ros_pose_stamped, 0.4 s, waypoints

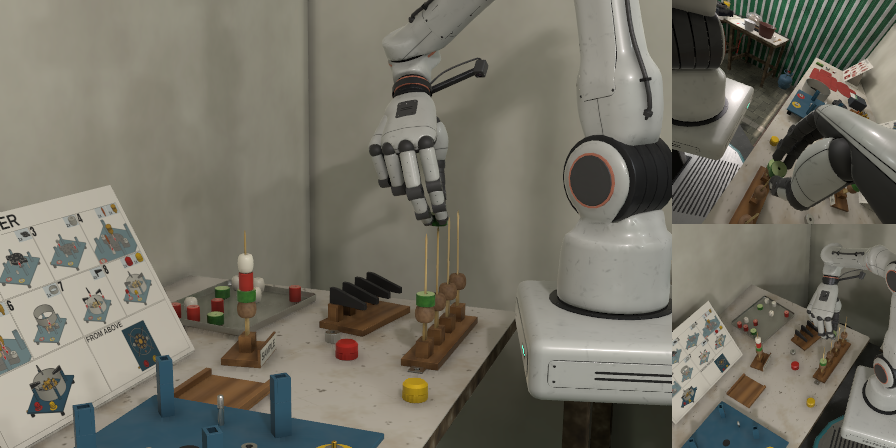R 311 -161 231, -21 6 -98, 19 98 2, 21, tips 21 43 176, 34 86 178, 9 85 177, -14 58 87, -31 57 78. Base. Camera 278 1291 522, 13 -97 -21, -99 -13 0
pose: {position: {x: 0.3108, y: -0.1608, z: 0.2310}, orientation: {x: -0.095, y: -0.989, z: -0.018, w: 0.110}}
gripper: {position: 0.0212}
thumb: {thumb_x: 0.0208, thumb_y: 0.0429, thumb_z: 0.1762}
index: {index_x: 0.0336, index_y: 0.0865, index_z: 0.1783}
middle: {middle_x: 0.0091, middle_y: 0.0845, middle_z: 0.1774}
ring: {ring_x: -0.0144, ring_y: 0.0577, ring_z: 0.0866}
little: {little_x: -0.0308, little_y: 0.0569, little_z: 0.0782}
base: {forward: 0.0000, left: 0.0000, turn_left: 0.000}

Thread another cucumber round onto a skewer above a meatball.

pose: {position: {x: 0.3103, y: -0.1603, z: 0.1726}, orientation: {x: -0.095, y: -0.989, z: -0.018, w: 0.109}}
gripper: {position: 0.0068}
thumb: {thumb_x: 0.0220, thumb_y: 0.0466, thumb_z: 0.1753}
index: {index_x: 0.0331, index_y: 0.0842, index_z: 0.1776}
middle: {middle_x: 0.0091, middle_y: 0.0834, middle_z: 0.1770}
ring: {ring_x: -0.0147, ring_y: 0.0580, ring_z: 0.0863}
little: {little_x: -0.0298, little_y: 0.0567, little_z: 0.0790}
base: {forward: -0.0001, left: 0.0000, turn_left: 0.000}
